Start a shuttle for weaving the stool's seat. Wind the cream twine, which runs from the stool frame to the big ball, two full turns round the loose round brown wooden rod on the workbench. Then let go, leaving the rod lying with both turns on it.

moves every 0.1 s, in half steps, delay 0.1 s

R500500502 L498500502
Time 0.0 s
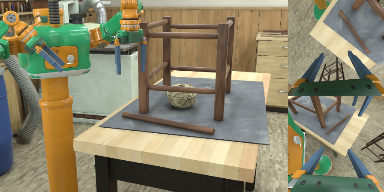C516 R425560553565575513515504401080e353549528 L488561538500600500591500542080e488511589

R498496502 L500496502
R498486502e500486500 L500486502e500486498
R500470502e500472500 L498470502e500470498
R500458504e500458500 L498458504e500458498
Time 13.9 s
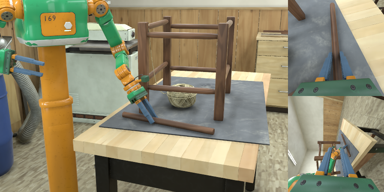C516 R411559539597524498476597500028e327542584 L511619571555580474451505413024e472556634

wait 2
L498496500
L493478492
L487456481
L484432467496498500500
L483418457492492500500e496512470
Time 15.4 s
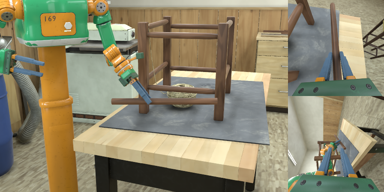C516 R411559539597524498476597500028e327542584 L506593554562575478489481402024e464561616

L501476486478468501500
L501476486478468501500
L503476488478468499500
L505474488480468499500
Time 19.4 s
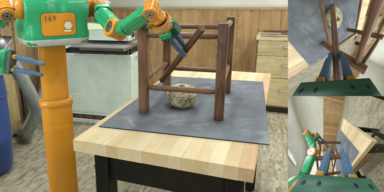C516 R411559539597524498476597500028e327542584 L538549566553569550523432570024e474526571

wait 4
L498498504
hold
hold
hold
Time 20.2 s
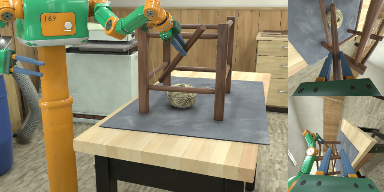C516 R411559539597524498476597500028e327542584 L538548566552569551521432571024e474526571

L485510511
L473522518500500502500e468530498
L466528524500498502500e462534502
L466530528e468534506
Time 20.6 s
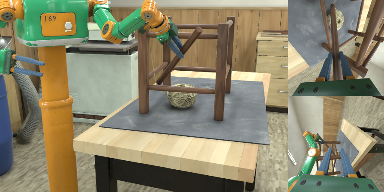C516 R411559539597525498475597500028e327542584 L535552568552570550522433571024e471529571

L472528532
L476528535
L480530531
L484530525502500502500
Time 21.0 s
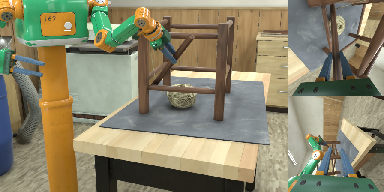C516 R411559539597524498476597500028e327542584 L529558575551570550522433571024e464538573

L493526516506502504500
L500522506512506505500
L504516502514508505500
L506512502512510505500
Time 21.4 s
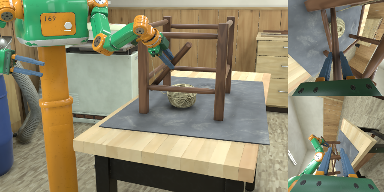C516 R411559539597524498476597500028e327542584 L528563577551568553525430566024e461542576

L504510502512512505500
L504508502514512503500
L502508500514512503500
L500508500512514503500
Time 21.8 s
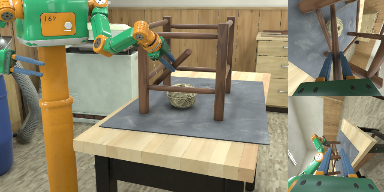C516 R411559539597524498476597500028e327542584 L529566577553564555533424557024e461543577

L496508502512518503500
L492508504514518503500
L490506503514518501500
L490506505514518503500
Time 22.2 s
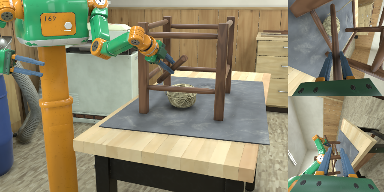C516 R411559539597524498476597500028e327542584 L528568577559560553541420545024e459546579

L490506505514520505500e485522521
L490506505514520505500e485520523
L490506505514520507500e485518521
L492506507515522509500e491516523
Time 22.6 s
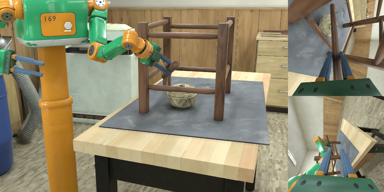C516 R411559539597524498476597500028e327542584 L526569578566557549549418530024e455550583

L491506509515522509500e498520528
L491504509515520511500e504518528
L493504510515520511500
L493504510515522513500
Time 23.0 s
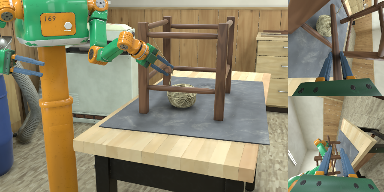C516 R411559539597524498476597500028e327542584 L524570579569557544559420512024e454554589

L491504509515522513500
L491504509515520513500e501512522
L493504510515520511500
L493504510517520513500
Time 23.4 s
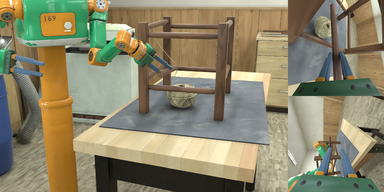C516 R411559539597524498476597500028e327542584 L523571581570560539567426494024e453557593

L494506508517520513500
L496506506517520513500
L498506504519518513500
L498506504519516513500
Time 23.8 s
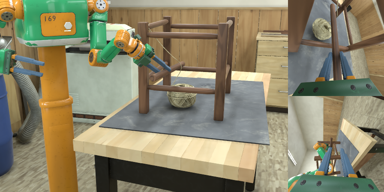C516 R411559539597524498476597500028e327542584 L522572582570562535571435474024e453558596

L498504502511510509500
L498500502504504502500
hold
hold
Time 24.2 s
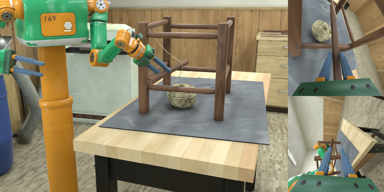C516 R411559539597524498476597500028e327542584 L522573582569563536573441465024e453558597

L500500502
L500500502504502502500
L500504502512508507500
L498506504519514509500
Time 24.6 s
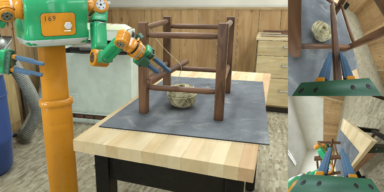C516 R411559539597524498476597500028e327542584 L522573582568563536573442463024e454558597

L498506504521518511500
L498506504521518511500
L498506504521518511500e494500502
L496506502519522509500
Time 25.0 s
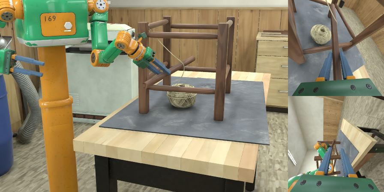C516 R411559539597524498476597500028e327542584 L521575582568564537571455446024e455559598

L494506502516524507500e483504511
L490504501516526505500
L484504503516526505500
L480504503514526505500
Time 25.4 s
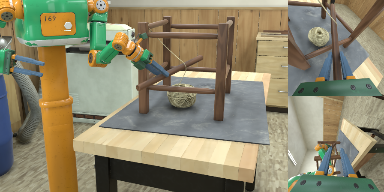C516 R411559539597524498476597500028e327542584 L520576582571563531561467428024e451559600

L478504503514524505500
L476504499514526503500
L474506492512526503500
L471506488512528503500
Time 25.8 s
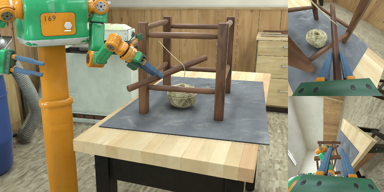C516 R411559539597524498476597500028e327542584 L515577581574563523546476415024e448561606

L469508484508528502500
L467512478504530502500
L464512474502530502500
L462512470500530502500e496502534
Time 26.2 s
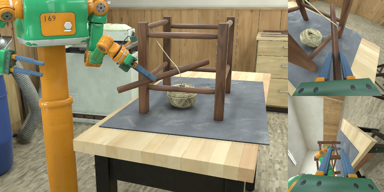C516 R411559539597524498476597500028e327542584 L509579577577563509527481405024e444562613

L464512464500530502500
L465512458498530502500
L467512446496530502500
L470512436494532502500
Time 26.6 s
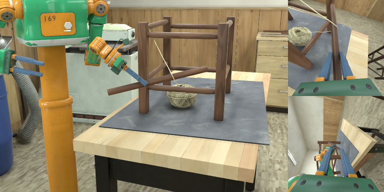C516 R411559539597524498476597500028e327542584 L501581568577564492505481402024e443562619

L470510430494532502500
L468510430494532504500
L466510436494534504500
L463512444494534504500
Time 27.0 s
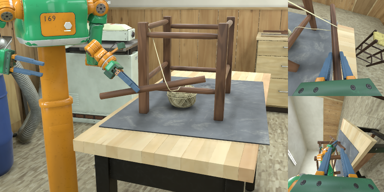C516 R411559539597524498476597500028e327542584 L495584553571565472483477404024e444562618

L461512454496534504500
L458514459500534504500
L458516465500534504500
L460516467500534502500
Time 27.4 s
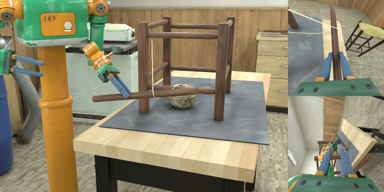C516 R411559539597524498476597500028e327542584 L486586543560566455461475411024e446562619

L456516471500534502500
L454516473502534502500
L449516477502534504500
L445516477502534504500
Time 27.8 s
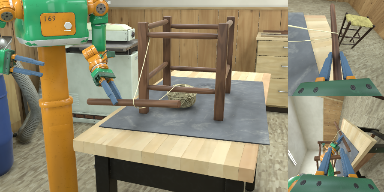C516 R411559539597524498476597500028e327542584 L477590536546567442440476424024e450562620

L443514478504534504500
L445514481504530504500e508500494
L455512485502524504500e504500494
L467508490502518502500e504500496
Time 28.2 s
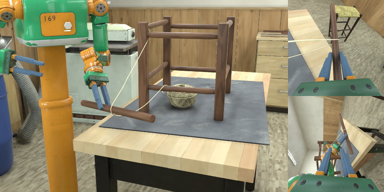C516 R411559539597524498476597500028e327542584 L465594531530570435425475439024e453562620

Le504500496
hold
hold
hold
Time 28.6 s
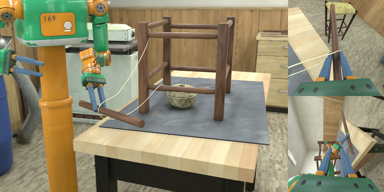C516 R411559539597524498476597500028e327542584 L462594530525571434422475443024e453562619

hold
hold
L502498502
hold
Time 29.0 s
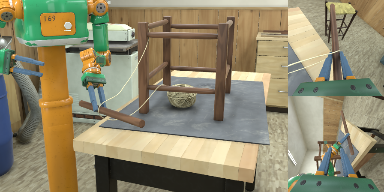C516 R411559539597524498476597500028e327542584 L462594530525571434422475443024e453562619

L502500502498502500500
hold
hold
L502498502
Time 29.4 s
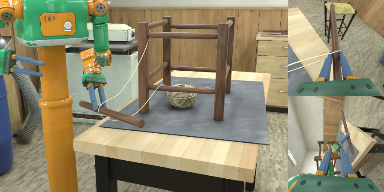C516 R411559539597524498476597500028e327542584 L462594530525571434421475444024e454562620

hold
hold
hold
hold
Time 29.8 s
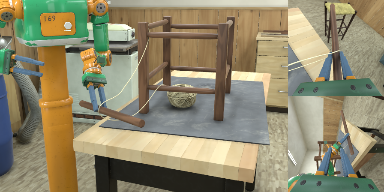C516 R411559539597524498476597500028e327542584 L462594530525571434421475444024e454562619

hold
hold
hold
hold
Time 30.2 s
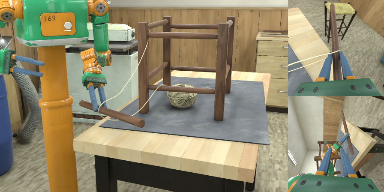C516 R411559539597524498476597500028e327542584 L462594530525571434421475444024e454562619

hold
hold
hold
hold
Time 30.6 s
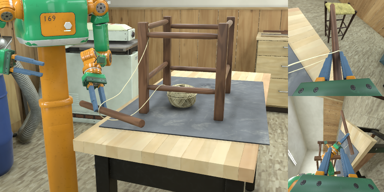C516 R411559539597524498476597500028e327542584 L462594530525571434421475444024e454562619

hold
hold
hold
hold
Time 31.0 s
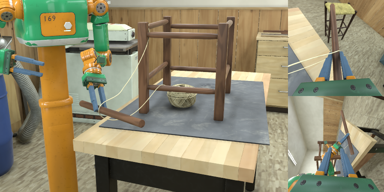C516 R411559539597524498476597500028e327542584 L462594530525571434421475444024e454562619

hold
hold
hold
hold
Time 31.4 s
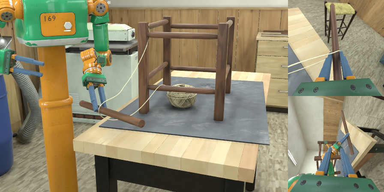C516 R411559539597524498476597500028e327542584 L462594530525571434421475444024e454562619

hold
hold
E496501
E477506
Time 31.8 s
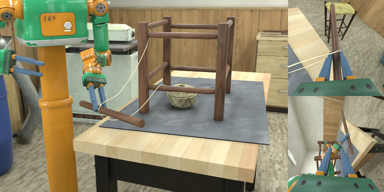C516 R411559539597524498476597500028e327542584 L462594530525571434421475444024e454562619

E445515
E411524
E387531
E379533
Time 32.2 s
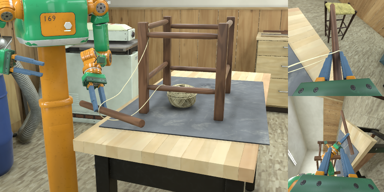C516 R411559539597524498476597500028e327542584 L462594530525571434421475444024e454562619

E391530
E419522
hold
hold
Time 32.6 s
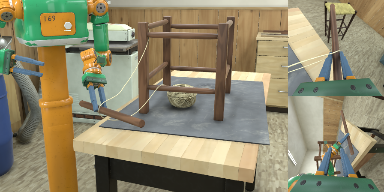C516 R411559539597524498476597500028e327542584 L462594530525571434421475444024e454562619

hold
hold
hold
hold
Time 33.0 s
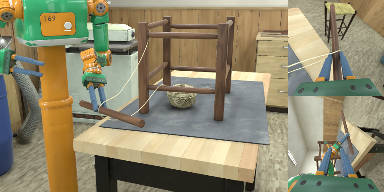C516 R411559539597524498476597500028e327542584 L462594530525571434421475444024e454562619

hold
hold
hold
L503506508502494499500
L507514515506486498500
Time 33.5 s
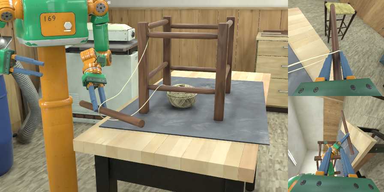C516 R411559539597524498476597500028e327542584 L463594530525571434421475443024e454562619

L506520521509480495500
L508526524512476496500
L511532527512474496500
L514534527512474496500
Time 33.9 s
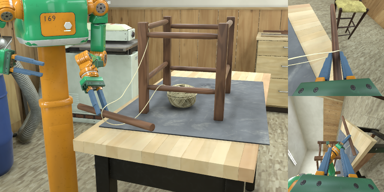C516 R411559539597524498476597500028e327542584 L464599534537575445431482430024e449562618

L514536527514474495500
L515536526514476495500
L513534523512478496500
L511536524510478497500
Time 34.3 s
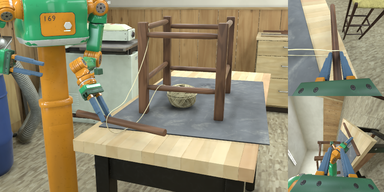C516 R411559539597524498476597500028e327542584 L467607539549578460445492417024e444562615

L510542523510478497500e502498476
L510546520509480498500e515500473
L509542515507486499500e518500478
L506536511504492502500e512498486
